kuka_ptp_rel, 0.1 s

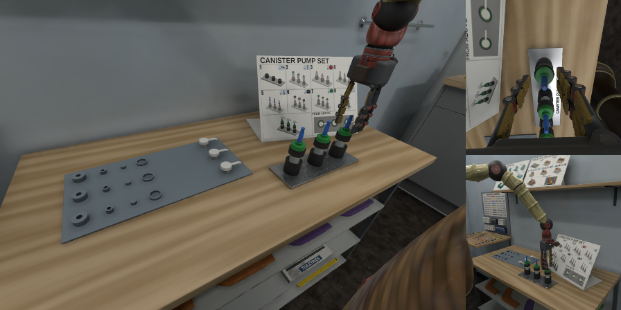R joints 31 41 33 71 0 34 -132, 591 -334 133, 1 0 -100, -98 -19 0, 52. Torso joints 409. Base. Camera 156 201 397, 76 -29 -57, -32 -95 6

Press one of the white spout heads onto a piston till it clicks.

PTP_REL {A1 -1.07, A2 -2.29, A3 0.15, A4 1.75, A5 -0.03, A6 0.40, A7 1.10}
